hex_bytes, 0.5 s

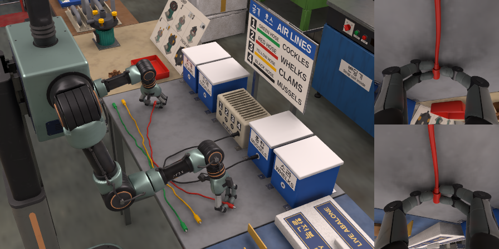R 146 1199 1065, 29 95 -9, 46 -6 89, 9, tips 0 -14 130, 12 12 130, -12 12 131. L -139 1199 1653, 11 95 28, -98 6 18, 9, tips 0 14 130, 12 -12 130, -12 -13 132. Base. Camera 1202, 0 62 78, 100 0 0

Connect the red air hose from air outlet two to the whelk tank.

800800800800800800FFF8008C477E8007877AB80076F79F800800800800800800FFF80073D77780087A7AA8008A279E800800800
